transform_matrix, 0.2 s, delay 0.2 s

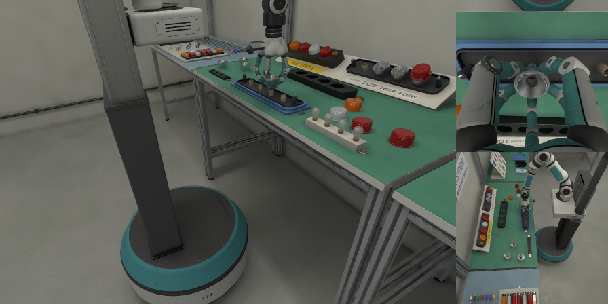R 431 -54 876, 0 0 -100, 77 64 0, 50, tips 0 -33 146, 31 -11 146, 19 27 146, -19 26 146, -32 -10 146. Base. Camera -92 -882 1167, 31 79 -53, 92 -40 -6
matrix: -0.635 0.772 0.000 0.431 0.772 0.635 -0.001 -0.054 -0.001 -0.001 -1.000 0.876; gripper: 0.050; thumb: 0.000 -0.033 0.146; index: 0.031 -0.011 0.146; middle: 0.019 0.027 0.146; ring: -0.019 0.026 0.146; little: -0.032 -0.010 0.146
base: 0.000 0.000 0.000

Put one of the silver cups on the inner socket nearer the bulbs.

matrix: -0.634 0.773 0.001 0.430 0.773 0.634 -0.002 -0.054 -0.002 -0.001 -1.000 0.859; gripper: 0.035; thumb: 0.000 -0.027 0.143; index: 0.021 -0.007 0.142; middle: 0.014 0.018 0.142; ring: -0.013 0.019 0.142; little: -0.023 -0.007 0.142
